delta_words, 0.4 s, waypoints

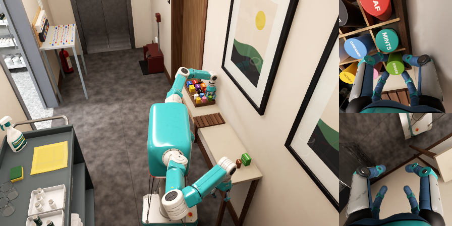R 256 1147 724, 0 100 -1, 91 0 42, 59, tips 0 -36 123, 36 0 123, 0 36 123, -36 0 123. L 356 1352 1818, 0 100 0, 70 -1 71, 45, tips 0 29 123, 29 0 124, 0 -29 123, -29 0 123. Base. Camera 2276, 0 65 76, 100 1 0

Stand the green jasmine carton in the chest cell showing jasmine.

R tipaway 0 open 1t500501500i500500500m500500500r500500500 L left 7 up 39 near 21 cw 4 open 1t500500500i500500500m500500500r500500500 B500500500
